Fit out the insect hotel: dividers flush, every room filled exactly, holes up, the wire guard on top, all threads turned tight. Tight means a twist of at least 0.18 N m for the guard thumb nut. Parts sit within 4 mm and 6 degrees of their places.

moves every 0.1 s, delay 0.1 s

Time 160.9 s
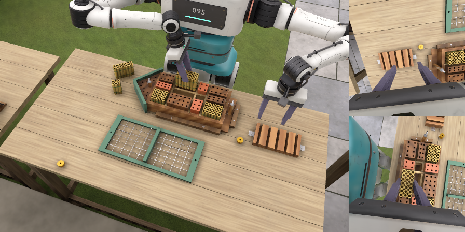C556 R518725452526596491469500405043e426654459 L595721398500600500405500530075e657661440

R499504500
R500505500
R500505500
R500505500
R500505500
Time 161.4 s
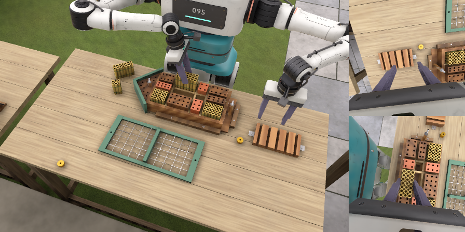C556 R518728452526596492469500405043e426656459 L595721398500600500405500530075e657661440

R500505500
R500505500
R500506500
R500506500
R500505500
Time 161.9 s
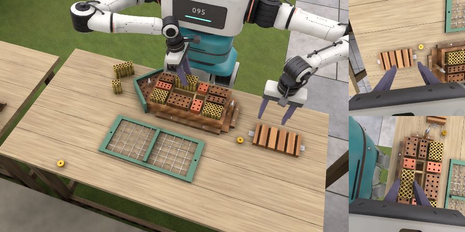C556 R518731452526596492469500405043e426658458 L595721398500600500405500530075e657661440

R500505500
R500505500
R500505500
R500505500
R500505500
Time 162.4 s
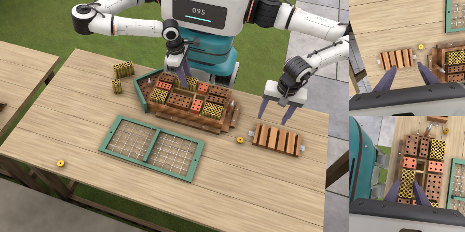C556 R518734452526596491469500405043e426660458 L595721398500600500405500530075e657661440

R500505500
R500505500
R500505500
R500505500500500500512
R500504500
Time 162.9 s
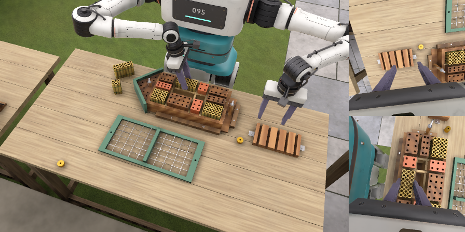C556 R518737452526596491469500405043e426662458 L595721398500600500405500530075e657661440

R500503500
hold
hold
hold
hold
R499488500
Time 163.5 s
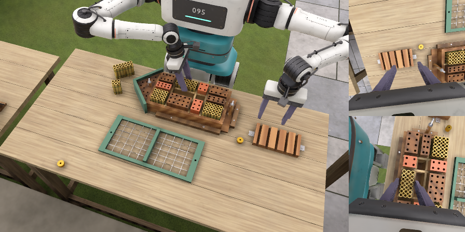C556 R518738452526596491469500405055e426662458 L595721398500600500405500530075e657661440

R496476501500499500500
R484468502500496500500e483478519
R469466503500492500493
R453477505500488500500
R441491508500485500500
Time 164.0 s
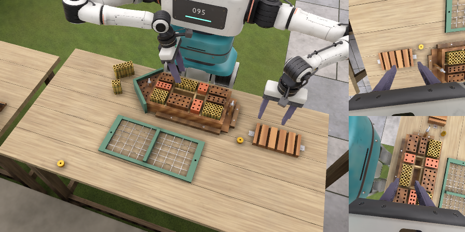C556 R505723453527596494480499402055e413655473 L595721398500600500405500530075e657661440

R437498511501484500500
R437501515501484501500
R438501521500483502500
R439501527500483501500
R442502532501484501500
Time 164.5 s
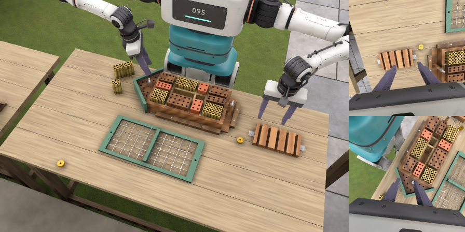C556 R471722462529596502511499401048e398663514 L595721398500600500405500530075e657661440

R445502535501484502500
R450506534501485501500
R457511530501487501500
R472517520501492502500
R487520509501496502500
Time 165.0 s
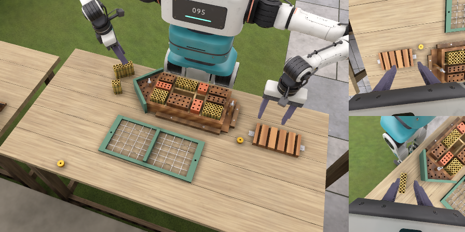C556 R447726478527596509535499406048e402666542 L595721398500600500405500530075e657661440

R496514502501499501500
R499505500
hold
hold
R500506501
R500511501
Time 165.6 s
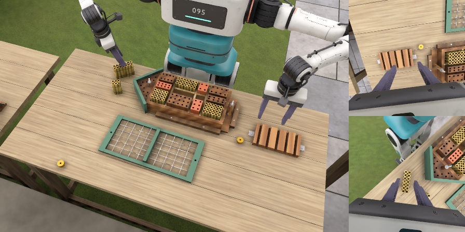C556 R445730479526596510536500407048e402666543 L595721398500600500405500530075e657661440

R500514501
R500515500
R500514500
R500511500500500500470
R500506500
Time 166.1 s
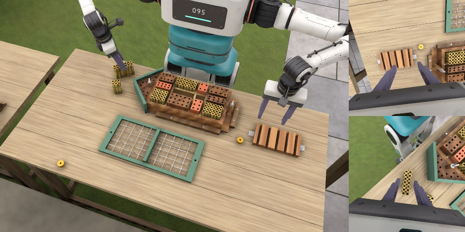C556 R446738479526596510536500407048e402666542 L595721398500600500405500530075e657661440

R500502500
hold
hold
hold
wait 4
R500490500
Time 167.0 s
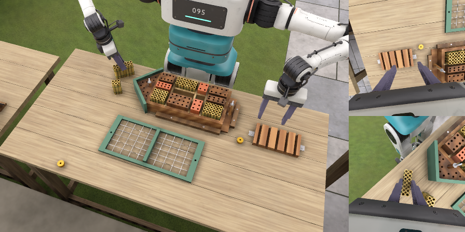C556 R446739479526596510536500407029e402666542 L595721398500600500405500530075e657661440

R500478500
R500465500
R501455499
R507449496501502500500
R516449491501504500500
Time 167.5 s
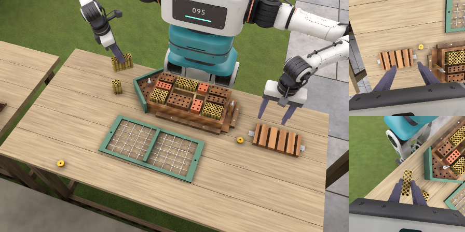C556 R446721479526596509535500406029e402665541 L595721398500600500405500530075e657661440

R531460483500508499500
R543475476500512499500e491485453 Le500500501
R550488472500514499500e495481446
R553496470500515499500e499480442 Le499497501
R553500470500515499500e505482439
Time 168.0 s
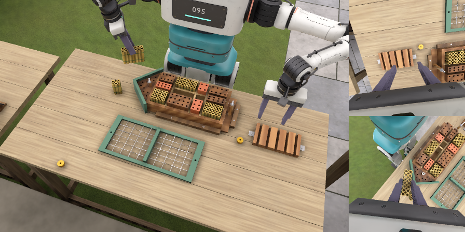C556 R467706467526596505516500401029e399657513 L595721398500600500405500530075e657661440

R553500469499515499500e512481437 L500499499
R553500469499516499500e518481438
R553500469499516499500e525480440
R552502470499515499500e531482443
R550505471499514499500e534485449
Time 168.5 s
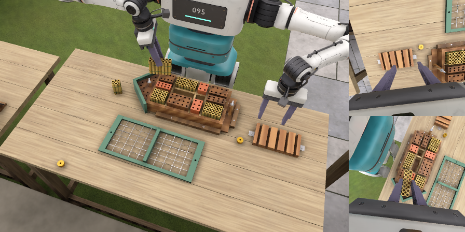C556 R496706451526596497487500401029e411646479 L595721397500600500405500530075e657660440

R541512476499512499500e530492460
R530519482499509499500e523500471
R519526488500505499500e516507479
R511530493500503499500e509511486
R505527497
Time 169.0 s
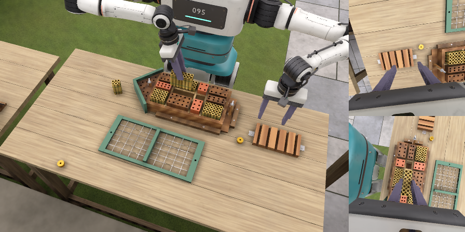C556 R513716441526596493470501404029e423646463 L595721397500600500405500530075e657660440

R502521499
R501512500
R500504500
hold
hold
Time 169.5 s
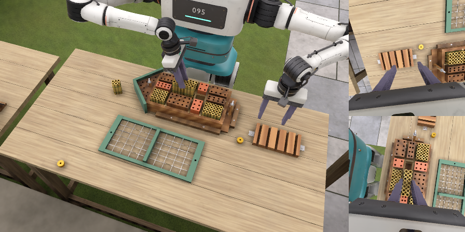C556 R514724441526596492470500405029e424649462 L595721397500600500405500530075e657660440

hold
R500501500
R500503500
R500505500
R499505500
R500505501
R500506501
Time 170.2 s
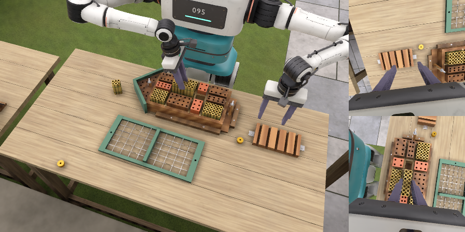C556 R514726441526596492470500405029e424650462 L595721397500600500405500530075e657660440

R500506500
R500505500
R500505500
R500505500
R500505500
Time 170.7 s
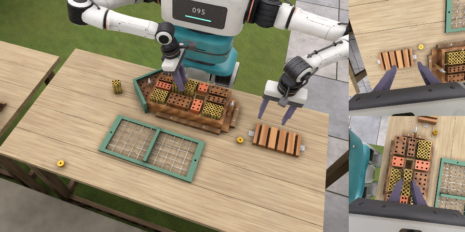C556 R514729441526596492470500405029e424652461 L595721397500600500405500530075e657660440

R500505500
R500506500
R500506500
R500505500499501500512
R500504500
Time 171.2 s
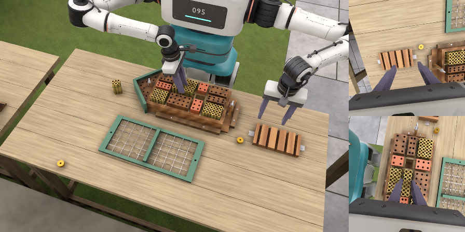C556 R514732441526596492469500405029e424654461 L595721397500600500405500530075e657660440

R500503500500500500500
hold
hold
hold
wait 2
R499490500
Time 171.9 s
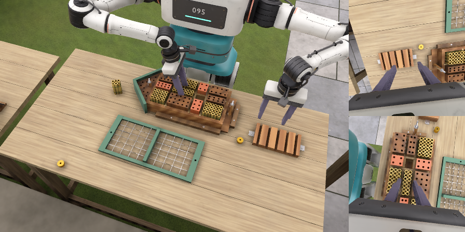C556 R514733441526596491469500405041e424655460 L595721397500600500405500530075e657660440

R495480501500499500507
R481477504501496502500
R465480507501493504500
R452488509501491505500e474495535
R444497511502489506500e473499540
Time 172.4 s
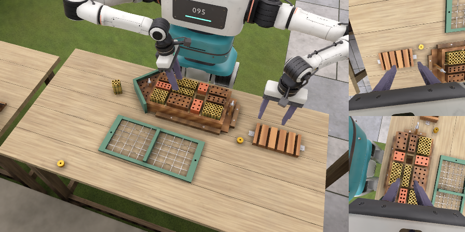C556 R503723443523597494476499403048e414650472 L595721397500600500405500530075e657660440

R440501511502488507500
R439501510501488507500
R440501510501488507500
R440501511501488508500
R439501510500488508500
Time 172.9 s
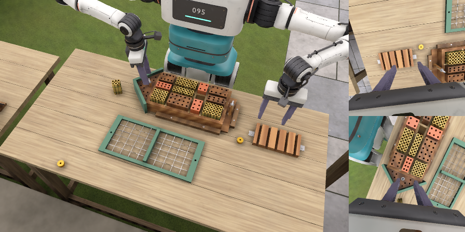C556 R470723448512599499499500400048e401655497 L595721397500600500405500530075e657660440

R440502510500489508500e492505541
R446506509500490507500
R456511506500491506500
R473517504500495504500
R489519501
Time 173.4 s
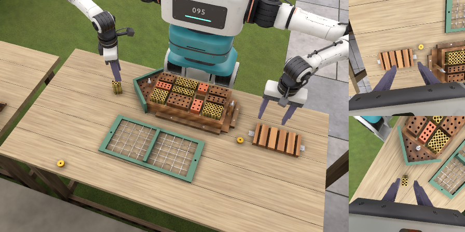C556 R442727453502600500518500402048e398659515 L595721397500600500405500530075e657660440

R497512500
R499504500500500501500
hold
hold
R501508500
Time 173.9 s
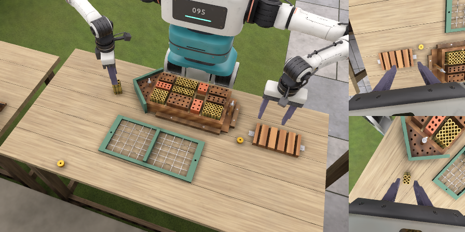C556 R440731453500600500518500402048e398660515 L595721397500600500405500530075e657660440

R501516500
R500519500
R500517500500500501470
R500510500
hold
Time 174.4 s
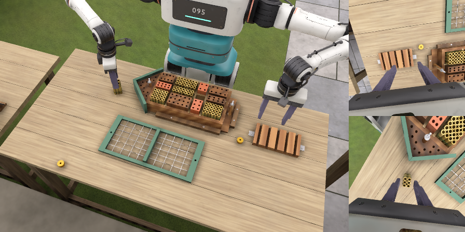C556 R441739453499600500519500402048e398662514 L595721397500600500405500530075e657660440

R500500500
hold
hold
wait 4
R500490500
R500477500
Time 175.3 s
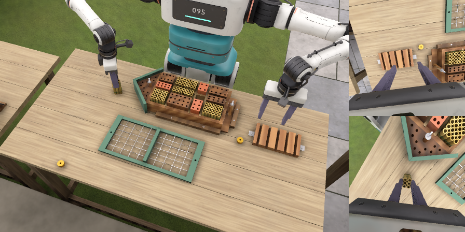C556 R441739453499600500518500402029e398662514 L595721397500600500405500530075e657660440

R500464500
R502455500
R509449498500501500500e502482492
R519449496500503500500e504476482
R534461493501506500500
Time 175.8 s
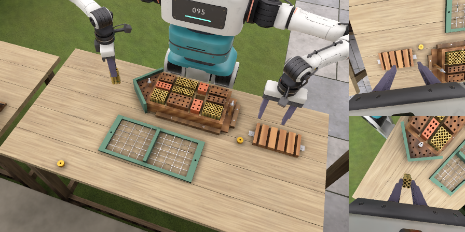C556 R443715452499600499517499401029e399654511 L595721397500600500405500530075e657660440

R548476490501508500500
R556490488500508500500
R559498487500509499500e522477448
R559501487500509499500e527477449
R559501487500509499500e533480450
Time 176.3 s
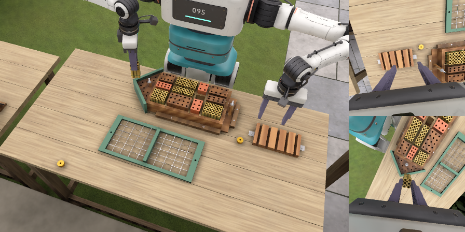C556 R471706447498600501502501400029e411640483 L595721397500600500405500530075e657660440

R560501487499510498500e539482453
R560500487499510498500
R560500487499509499500
R560501487500509499500
R559503487500509499500
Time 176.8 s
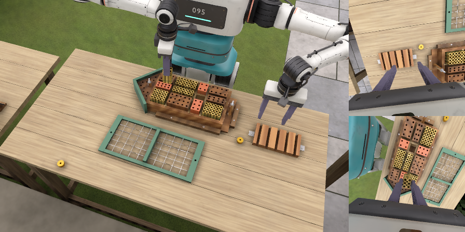C556 R504706441498600500484500401029e437631459 L595721397500600500405500530075e657660440

R556505488499509499500e550494476
R546512489499507498500e542498482
R534520491499505499500
R522527494499504499500
R513530497
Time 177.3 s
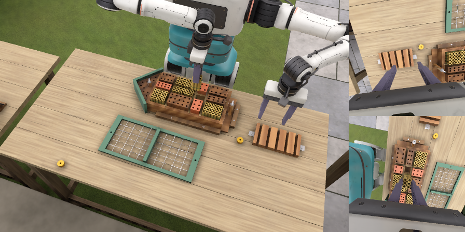C556 R529713436498600501471500404029e459632449 L595721397500600500405500530075e657660440

R506527498
R501522499
R499512499
R500504500
hold
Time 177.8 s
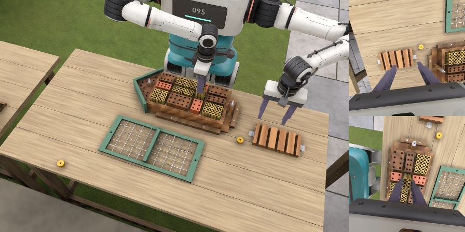C556 R531724435499600500470500405029e460637447 L595721397500600500405500530075e657660440

R500500500
hold
R500501500
R501503500
R501505500
R500505500
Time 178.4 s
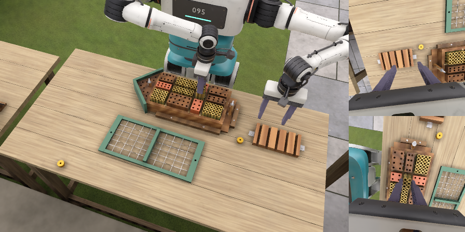C556 R532725435499600500470500405029e461637446 L595721397500600500405500530075e657660440

R500505500
R500505500
R500506500
R500506500
R500505500
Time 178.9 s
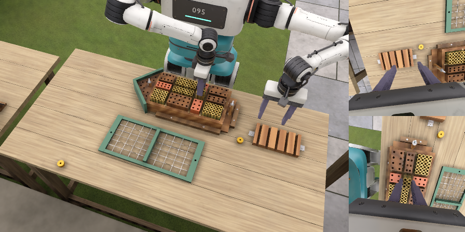C556 R532728435499600500470500405029e461639446 L595721397500600500405500530075e657660440

R500505500
R500505500
R500505500
R500506500
R500506500
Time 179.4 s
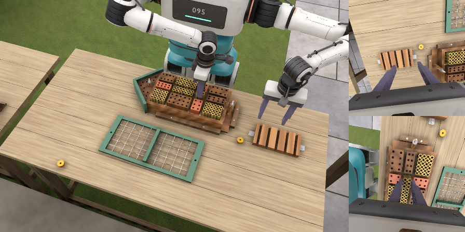C556 R532731435499600500470500405029e462640445 L595721397500600500405500530075e657660440

R500505500
R500505500500501500512
R500504500
R500503500
R500501500
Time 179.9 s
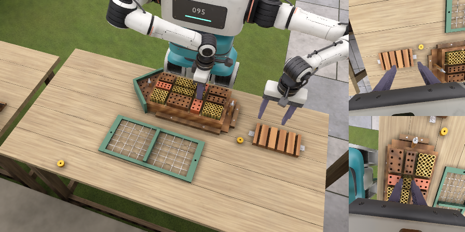C556 R532734435499600500469500405039e462641445 L595721397500600500405500530075e657660440

hold
hold
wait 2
R499489500 L489502499500500500461
R496476500 L477504497
R484468502 L463506496
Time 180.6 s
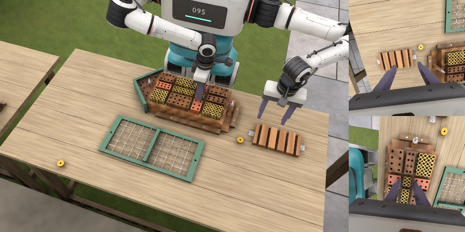C556 R531730435499600500469500405041e460639446 L592722397500600500405500530075e654659436

R469467506 L453507495
R453477508 L445508494e461488462
R442491510e446495528 L440509493
R438498511e444500533 L439509493499501500500
R437500511e445505538 L440510494
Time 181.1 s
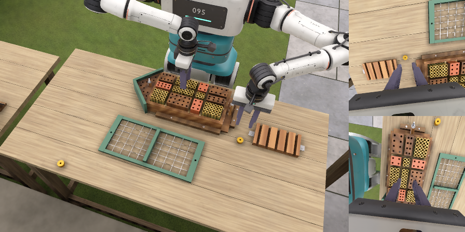C556 R508718439500600499469499405041e434634459 L563726393501600500405501530036e631654415

R437501511e447509544 L440510493500501501500
R437501510e453512548 L439509493
R437500510e458515551 L440510493
R437500511e462516556 L440510492
R437501511e469519557 L440509492
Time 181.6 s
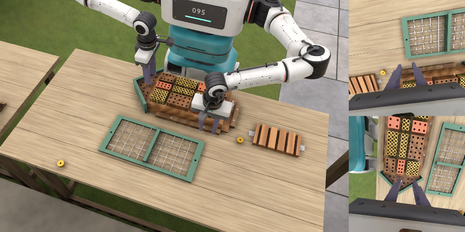C556 R473718444500600500469500405041e408642488 L530732389501600501405501531036e599655404

R436501511e476521557 L440509493499501501500
R436500510e483521554 L440509492
R437500510e489521549 L440510492
R440501509e493520543 L444509493
R447501508500500500500e498515533 L451509493
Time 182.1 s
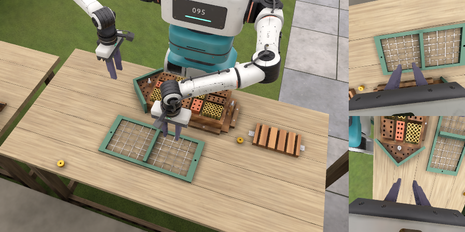C556 R439719450501600500469500405041e399654517 L496737385501600501405501532036e564661408

R462505506e500510521 L466510494499501501500
R477508504e500508511 L482511496
R489506501 L493508497
hold
hold
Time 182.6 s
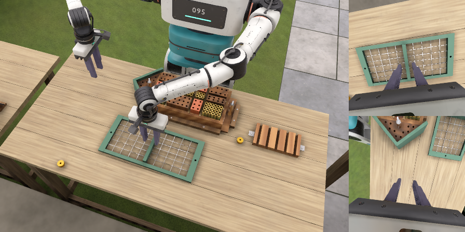C556 R424721452501600500469500405041e399658524 L483742384500600500406500533036e551666413

hold
hold
L501506499
L501512499
L501515500
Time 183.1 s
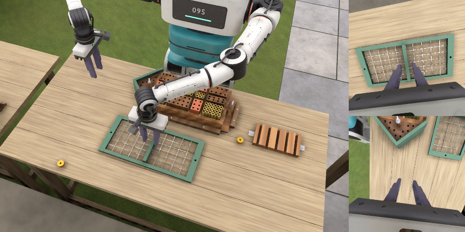C556 R424721452500600500469500405041e399658523 L483744383500600500406500533036e552667413

L500515500
L500515500
L500513500500500500464
L500507500
hold
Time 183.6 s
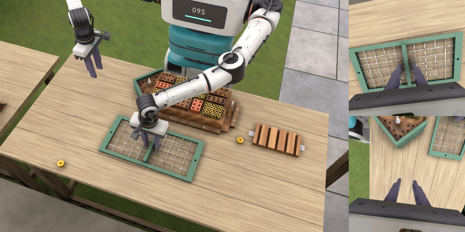C556 R424721452500600500469500405041e399658523 L483751383500600500406500533036e551671414

L500500500
hold
hold
hold
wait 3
R497502490500505499504 L500490500
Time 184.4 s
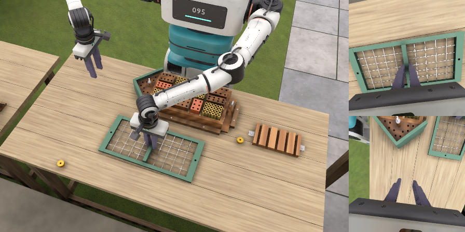C556 R424721452500600500469500405041e399658523 L483752383500600500406500533013e551671414

R495504479499510498500 L500479500
R492507468498516496500 L500466500
R489509459497521495500 L500456501
R486511451496524495500 L504449506e508470496
R485512446495527495500 L510449513e517466494
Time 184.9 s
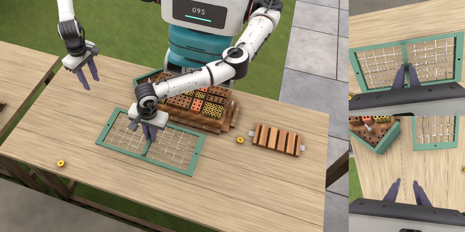C556 R419725433507600495440500420045e399655510 L484732384500600499406500533013e554660412

R485512445495528495500 L518460525
R484511445494527496500e507497466 L526473536
R484511444493527497500 L531486543501499500500
R483512443493528498500 L533495546
R482512443492528498500 L534500547e531492494
